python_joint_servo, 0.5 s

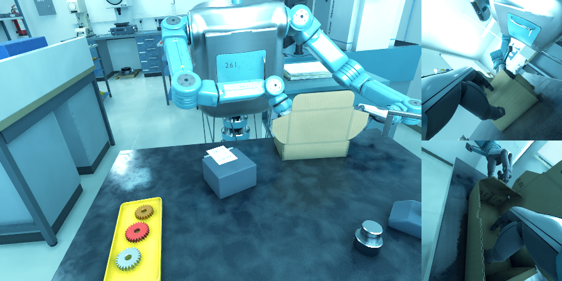R joints 72 4 -94 97 31 -64 56, 409 133 17, -1 0 -100, 69 73 0, 37, tips 14 10 124, 15 81 125, 7 44 73. L joints 30 41 -14 62 131 -98 -107, 444 276 68, 8 -79 -61, 9 61 -78, 30, tips 15 -15 124, 15 -78 125, 7 -44 75. Torso joints 246. Base. Camera 1129 -250 477, -87 9 -48, 15 99 -8
right.servo_j([1.252, 0.066, -1.649, 1.693, 0.548, -1.121, 0.975])
right.gripper.move(0.037)
right.move_thumb(0.014, 0.010, 0.124)
right.move_index(0.015, 0.081, 0.125)
right.move_middle(0.007, 0.044, 0.073)
left.servo_j([0.526, 0.715, -0.241, 1.081, 2.295, -1.710, -1.869])
left.gripper.move(0.030)
left.move_thumb(0.015, -0.015, 0.124)
left.move_index(0.015, -0.078, 0.125)
left.move_middle(0.007, -0.044, 0.075)
torso.move(0.246)
base.move(0.000, 0.000, 0.000)

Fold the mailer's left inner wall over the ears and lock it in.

right.servo_j([1.239, 0.071, -1.662, 1.682, 0.528, -1.110, 0.980])
right.gripper.move(0.036)
right.move_thumb(0.015, 0.011, 0.125)
right.move_index(0.015, 0.082, 0.125)
right.move_middle(0.007, 0.044, 0.074)
left.servo_j([0.515, 0.767, -0.296, 1.279, 2.238, -1.589, -1.757])
left.gripper.move(0.031)
left.move_index(0.015, -0.079, 0.125)
torso.move(0.244)
